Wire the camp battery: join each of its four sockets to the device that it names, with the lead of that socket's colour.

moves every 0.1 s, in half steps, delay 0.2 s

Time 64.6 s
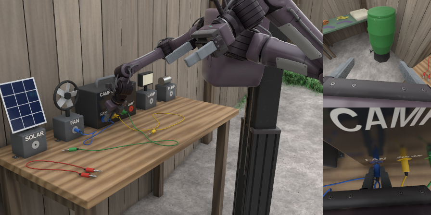C518 R434645652456584531558500582014e508561689 L509534449421550465467513593110e621543479

R507496495
hold
hold
hold
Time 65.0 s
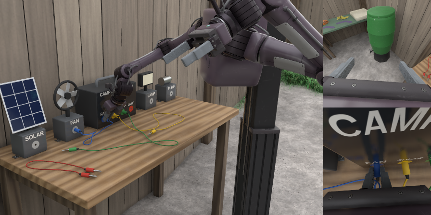C518 R433645652454583533558500581014e508562689 L508534449421550465467514593110e621544479

R503496499
hold
hold
hold
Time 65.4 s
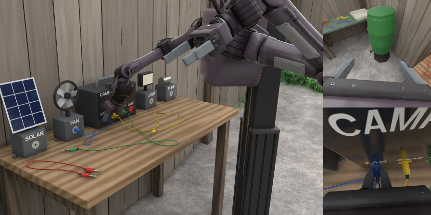C518 R433645652454582533558500581014e509562689 L509534449421550464467514593110e622544479

R502498501
hold
hold
hold
R502498501500500500516
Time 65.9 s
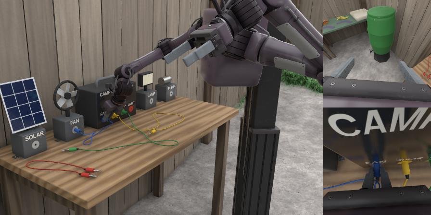C518 R433645652454583533558500581014e509562689 L509534449421550464467514593110e622544479

hold
hold
hold
hold
R513488497
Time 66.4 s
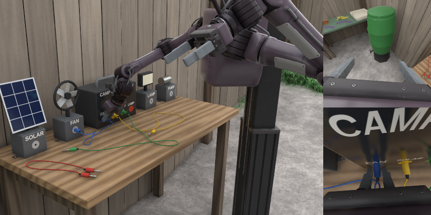C518 R433645652454583533558500581030e509562689 L509534449421550464467514593110e622544479

R528472489
R541456494
R550446507
R560444523
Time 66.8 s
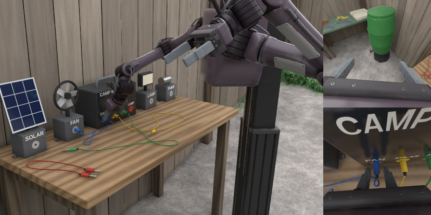C518 R437641651454583533558500581030e510561691 L508534449421550464467514593110e622544479

R569444541
R570450553
R569456559
R559464556
